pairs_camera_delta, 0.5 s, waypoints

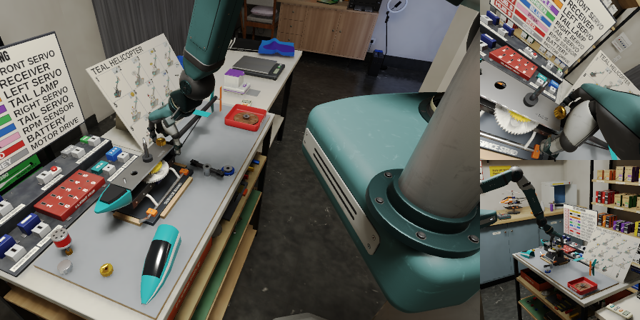R -202 -43 781, -5 78 63, -82 -39 43, 49, tips 15 4 124, 15 91 125, 6 43 74. Base. Camera 604, 5 -78 -63

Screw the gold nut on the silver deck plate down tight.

position x=+22 y=+1 z=-6 rotation rx=+0.2 ry=+0.4 rz=+0.1 grip=-12 thumb thumb_x=-1 thumb_y=+0 thumb_z=+0 index index_x=+0 index_y=-1 index_z=+0 middle middle_x=+0 middle_y=+0 middle_z=+0 | base forward=+0 left=+0 turn_left=+0.0
